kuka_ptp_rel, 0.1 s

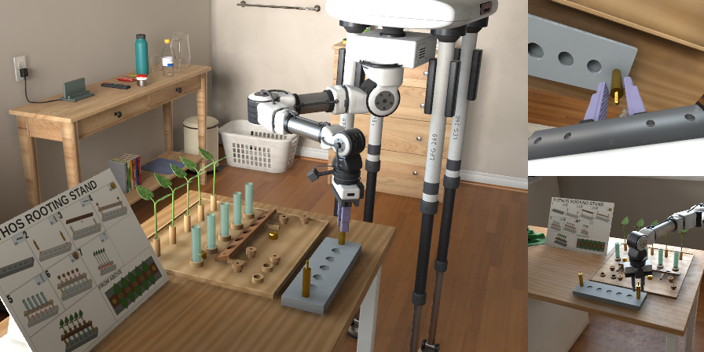R joints 49 87 -93 122 86 -89 -55, 639 86 83, 0 0 -100, -79 -62 0, 25. Torso joints 653. Base. Camera 2021 689 775, -80 -49 -35, -53 85 2

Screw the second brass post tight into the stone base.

PTP_REL {A1 -0.03, A2 -0.10, A3 -0.02, A4 -0.15, A5 0.03, A6 -0.02, A7 -0.45}
GRIP(0.2)
